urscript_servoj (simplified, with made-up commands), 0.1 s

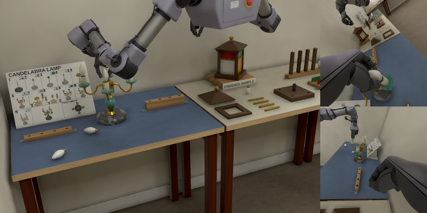R joints 4 47 129 83 -83 -6, 395 -256 376, -21 25 -94, 66 75 5, 0, tips 15 41 124, 21 52 125, 5 49 125, -12 41 60, -27 39 55. L joints 14 38 104 79 -107 -71, 425 348 292, 0 0 -100, 7 100 0, 29, tips 16 -25 124, 22 -69 125, 5 -68 125, -12 -43 56, -28 -40 51. Torso joints 710. Base. Camera -1017 1212 831, 71 -58 -40, -65 -76 -5
right: servoj([0.0697, 0.8260, 2.2462, 1.4446, -1.4467, -0.1042])
right: rq_move(255)
right: set_thumb([0.015, 0.041, 0.124])
right: set_index([0.021, 0.052, 0.125])
right: set_middle([0.005, 0.049, 0.125])
right: set_ring([-0.012, 0.041, 0.060])
right: set_little([-0.027, 0.039, 0.055])
left: servoj([0.2390, 0.6564, 1.8194, 1.3831, -1.8603, -1.2312])
left: rq_move(178)
left: set_thumb([0.016, -0.025, 0.124])
left: set_index([0.022, -0.069, 0.125])
left: set_middle([0.005, -0.068, 0.125])
left: set_ring([-0.012, -0.043, 0.056])
left: set_little([-0.028, -0.040, 0.051])
set_torso([0.710])
set_base([0.000, 0.000, 0.0000])

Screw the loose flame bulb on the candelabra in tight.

right: servoj([0.0693, 0.8272, 2.2467, 1.4451, -1.4462, -0.1039])
right: set_thumb([0.016, 0.045, 0.123])
right: set_index([0.021, 0.049, 0.124])
right: set_middle([0.005, 0.049, 0.124])
right: set_ring([-0.011, 0.041, 0.060])
left: servoj([0.0826, 0.7709, 1.9544, 1.3534, -1.5328, -0.8930])
left: rq_move(168)
left: set_thumb([0.016, -0.022, 0.124])
left: set_index([0.022, -0.072, 0.125])
left: set_middle([0.005, -0.071, 0.125])
left: set_little([-0.027, -0.040, 0.051])
set_base([0.000, 0.000, -0.0001])
